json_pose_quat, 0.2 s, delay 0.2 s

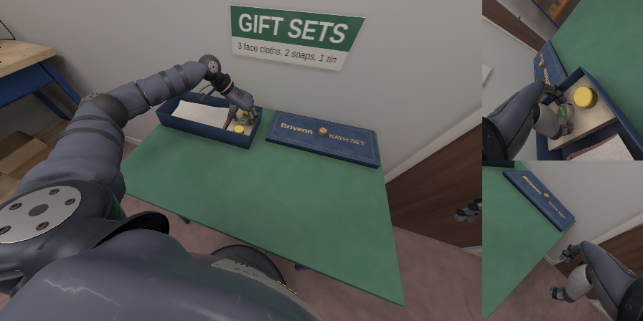R 362 -371 154, -6 -1 -100, 96 26 -6, 60, tips 15 9 124, 24 84 126, 6 84 125, -10 41 66, -21 39 60. L 587 230 62, 17 1 -98, -10 99 -1, 44, tips 15 -18 124, 23 -77 125, 6 -76 125, -10 -41 62, -21 -39 56. Base. Camera 116 30 495, 53 24 -81, 41 -91 0
{"right": {"position": [0.362, -0.371, 0.154], "rotation": [0.020, -0.609, -0.792, 0.020], "gripper": 0.060, "thumb": [0.015, 0.009, 0.124], "index": [0.024, 0.084, 0.126], "middle": [0.006, 0.084, 0.125], "ring": [-0.010, 0.041, 0.066], "little": [-0.021, 0.039, 0.060]}, "left": {"position": [0.587, 0.230, 0.062], "rotation": [0.088, -0.052, 0.995, 0.002], "gripper": 0.044, "thumb": [0.015, -0.018, 0.124], "index": [0.023, -0.077, 0.125], "middle": [0.006, -0.076, 0.125], "ring": [-0.010, -0.041, 0.062], "little": [-0.021, -0.039, 0.056]}, "base": [0.000, 0.000, 0.000]}

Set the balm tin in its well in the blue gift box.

{"right": {"index": [0.024, 0.085, 0.125], "middle": [0.006, 0.085, 0.125], "little": [-0.021, 0.039, 0.059]}, "left": {"position": [0.587, 0.230, 0.071], "rotation": [0.087, -0.051, 0.995, 0.004], "gripper": 0.047, "thumb": [0.015, -0.017, 0.124], "index": [0.024, -0.083, 0.126], "middle": [0.006, -0.077, 0.125], "ring": [-0.010, -0.040, 0.066], "little": [-0.021, -0.039, 0.060]}}
